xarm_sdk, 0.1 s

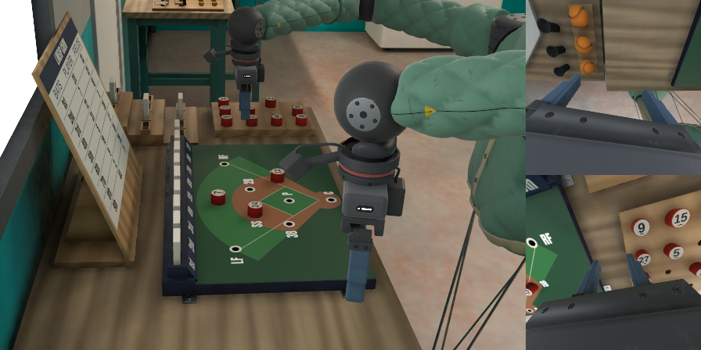R 685 -258 905, -1 0 -100, 23 -97 0, 46. L 419 592 1062, 0 0 -100, 0 -100 0, 110. Base. Camera 457 1313 1538, 10 -89 -45, -99 -13 4
right.set_servo_cartesian([684.9, -257.7, 905.2, -179.8, 0.3, 13.5])
right.set_gripper_position(359)
left.set_servo_cartesian([419.2, 591.6, 1062.0, 179.9, 0.1, 0.0])
left.set_gripper_position(850)
base.move(0.0, 0.0, 0.0)

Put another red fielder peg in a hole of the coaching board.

right.set_servo_cartesian([707.4, -305.6, 906.0, -179.8, -0.1, 14.1])
left.set_servo_cartesian([419.1, 591.4, 1062.2, 179.9, 0.1, 0.0])
base.move(-0.1, 0.1, 0.0)
